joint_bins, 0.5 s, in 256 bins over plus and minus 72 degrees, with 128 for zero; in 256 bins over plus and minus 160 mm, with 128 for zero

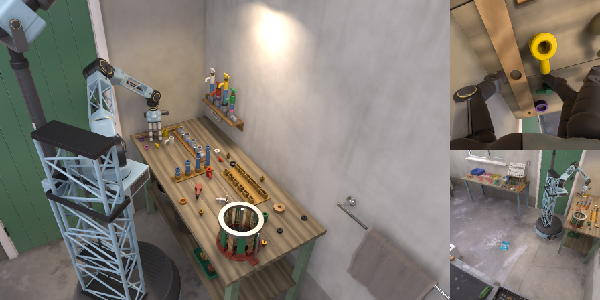R joints -45 66 -41 85 51 50 132, 772 255 26, -1 -1 -100, -82 -57 2, 76, tips 0 -51 176, 30 123 158, 0 48 178, -30 125 156. Torso joints 527. Base. Camera -801 -874 1291, 75 29 -59, 39 -92 5

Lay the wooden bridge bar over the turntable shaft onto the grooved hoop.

130 126 131 130 128 128 120 123 128 128 128 128 128 128 128 126 128 128 128 128 128 128 128 128
